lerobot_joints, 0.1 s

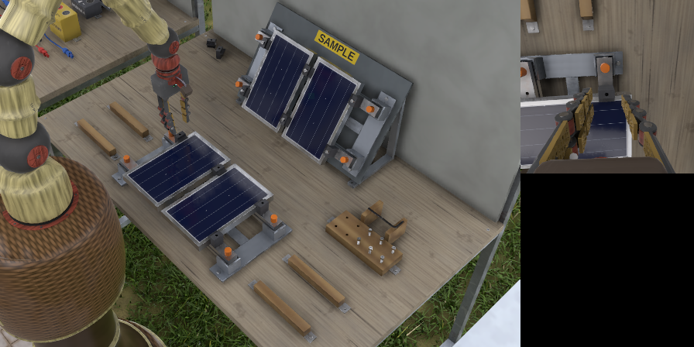R joints -9 7 34 108 -2 27 -80, 493 73 146, 5 -1 -100, 100 1 5, 43. Torso joints 319. Base. Camera -292 -1180 1475, 45 52 -73, 75 -66 0
{"j1.pos": -9.4, "j2.pos": 7.4, "j3.pos": 34.1, "j4.pos": 108.5, "j5.pos": -1.8, "j6.pos": 27.1, "j7.pos": -79.9, "grip.pos": 33, "t1.pos": 318.7, "forward.pos": 0.0, "left.pos": 0.0, "turn_left.pos": 0.0}

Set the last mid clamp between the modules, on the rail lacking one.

{"j1.pos": -9.4, "j2.pos": 7.2, "j3.pos": 33.7, "j4.pos": 108.4, "j5.pos": -1.7, "j6.pos": 28.0, "j7.pos": -79.9, "grip.pos": 33, "t1.pos": 318.6, "forward.pos": 0.0, "left.pos": 0.1, "turn_left.pos": 0.0}
